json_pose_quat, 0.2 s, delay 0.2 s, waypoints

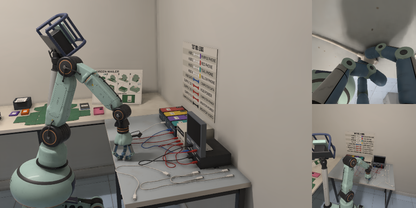R 315 -159 0, 0 0 -100, -35 -94 0, 20, tips 0 28 100, 13 3 133, -13 3 133. Base. Camera 170 -1496 710, 22 93 -30, 97 -24 -2
{"arm": {"position": [0.315, -0.159, 0.000], "rotation": [0.002, -0.984, 0.176, 0.002], "gripper": 0.020, "thumb": [0.000, 0.028, 0.100], "index": [0.013, 0.003, 0.133], "middle": [-0.013, 0.003, 0.133]}, "base": [0.000, 0.000, 0.000]}

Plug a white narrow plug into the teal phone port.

{"arm": {"position": [0.315, -0.159, 0.020], "rotation": [0.003, -0.984, 0.175, -0.001], "gripper": 0.006, "index": [0.001, 0.002, 0.127], "middle": [-0.001, 0.001, 0.126]}}
